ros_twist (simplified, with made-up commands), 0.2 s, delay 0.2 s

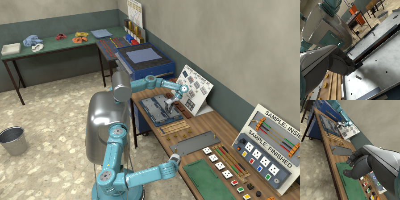R 392 -437 192, 15 21 -97, 55 79 26, 22, tips 15 29 124, 22 65 125, 4 65 125. L 503 230 60, -17 -7 -98, 94 29 -18, 0, tips 15 -40 124, 22 -51 126, 4 -52 125. Base. Camera 173 -1203 1198, 10 81 -57, 99 -15 -4

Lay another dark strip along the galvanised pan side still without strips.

right_twist: {linear: {x: 0.000, y: 0.000, z: 0.000}, angular: {x: 0.00, y: 0.00, z: 0.00}}
right_gripper: {position: 0.022}
right_thumb: {thumb_x: 0.000, thumb_y: 0.000, thumb_z: 0.000}
right_index: {index_x: 0.000, index_y: 0.000, index_z: 0.000}
right_middle: {middle_x: 0.000, middle_y: 0.000, middle_z: 0.000}
left_twist: {linear: {x: 0.002, y: 0.001, z: -0.001}, angular: {x: 0.00, y: 0.00, z: 0.00}}
left_gripper: {position: 0.000}
left_thumb: {thumb_x: -0.002, thumb_y: 0.010, thumb_z: 0.003}
left_index: {index_x: -0.002, index_y: -0.005, index_z: 0.000}
left_middle: {middle_x: 0.000, middle_y: 0.000, middle_z: 0.000}
cmd_vel: {linear: {x: 0.000, y: 0.000}, angular: {z: 0.00}}
